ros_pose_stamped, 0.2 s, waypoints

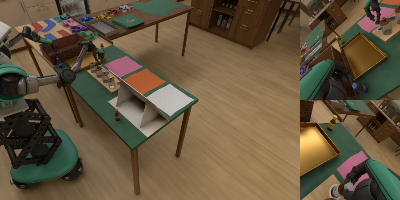R 681 29 923, -1 0 -100, 94 35 -1, 12, tips 15 33 125, 23 58 125, 6 61 125, -10 43 56, -22 42 51. L 404 271 992, 0 1 -100, -100 0 0, 41, tips 15 -19 124, 21 -75 125, 4 -75 125, -12 -76 122, -27 -78 110. Base. Camera 67 -1270 1792, 49 53 -69, 75 -67 2
right_pose: {position: {x: 0.6805, y: 0.0292, z: 0.9231}, orientation: {x: -0.569, y: -0.823, z: 0.002, w: 0.004}}
right_gripper: {position: 0.0116}
right_thumb: {thumb_x: 0.0148, thumb_y: 0.0331, thumb_z: 0.1246}
right_index: {index_x: 0.0234, index_y: 0.0580, index_z: 0.1251}
right_middle: {middle_x: 0.0058, middle_y: 0.0613, middle_z: 0.1247}
right_ring: {ring_x: -0.0100, ring_y: 0.0430, ring_z: 0.0557}
right_little: {little_x: -0.0218, little_y: 0.0419, little_z: 0.0507}
left_pose: {position: {x: 0.4037, y: 0.2709, z: 0.9922}, orientation: {x: -0.707, y: 0.707, z: 0.004, w: 0.004}}
left_gripper: {position: 0.0414}
left_thumb: {thumb_x: 0.0148, thumb_y: -0.0187, thumb_z: 0.1245}
left_index: {index_x: 0.0209, index_y: -0.0749, index_z: 0.1254}
left_middle: {middle_x: 0.0042, middle_y: -0.0753, middle_z: 0.1251}
left_ring: {ring_x: -0.0123, ring_y: -0.0758, ring_z: 0.1217}
left_little: {little_x: -0.0274, little_y: -0.0777, little_z: 0.1095}
base: {forward: 0.0000, left: 0.0000, turn_left: 0.000}

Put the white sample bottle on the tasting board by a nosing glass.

right_pose: {position: {x: 0.6798, y: 0.0290, z: 0.9155}, orientation: {x: -0.569, y: -0.823, z: 0.002, w: 0.004}}
right_gripper: {position: 0.0000}
right_thumb: {thumb_x: 0.0154, thumb_y: 0.0461, thumb_z: 0.1208}
right_index: {index_x: 0.0220, index_y: 0.0513, index_z: 0.1227}
right_middle: {middle_x: 0.0055, middle_y: 0.0553, middle_z: 0.1221}
right_ring: {ring_x: -0.0101, ring_y: 0.0433, ring_z: 0.0556}
right_little: {little_x: -0.0214, little_y: 0.0419, little_z: 0.0506}
left_pose: {position: {x: 0.4040, y: 0.2709, z: 0.9924}, orientation: {x: -0.707, y: 0.707, z: 0.000, w: 0.000}}
left_gripper: {position: 0.0416}
left_thumb: {thumb_x: 0.0155, thumb_y: -0.0181, thumb_z: 0.1242}
left_index: {index_x: 0.0209, index_y: -0.0738, index_z: 0.1251}
left_middle: {middle_x: 0.0041, middle_y: -0.0752, middle_z: 0.1251}
left_ring: {ring_x: -0.0124, ring_y: -0.0760, ring_z: 0.1216}
left_little: {little_x: -0.0274, little_y: -0.0776, little_z: 0.1095}
base: {forward: 0.0000, left: 0.0005, turn_left: 0.000}
